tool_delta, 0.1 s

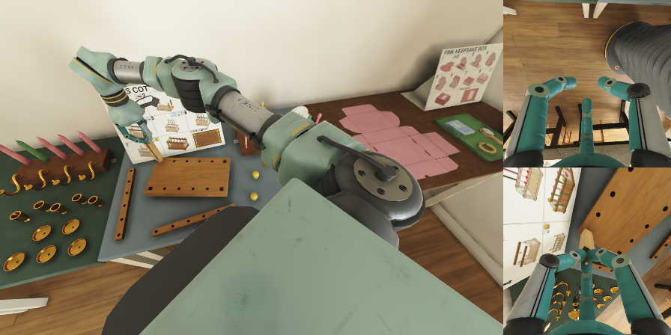R -382 434 437, 1 100 -1, 8 -1 -100, 2, tips 0 -10 145, 8 4 146, -7 4 146. L -481 282 -118, 0 100 0, 70 0 72, 38, tips 0 27 147, 23 -14 147, -23 -13 147. Base. Head -46 54. Camera 607, 0 81 58, 100 0 0

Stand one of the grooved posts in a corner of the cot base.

R500500506500500500507t500517490i480488485m520488485 L500500500500500500501t500500500i500500500m500500500 B500500500
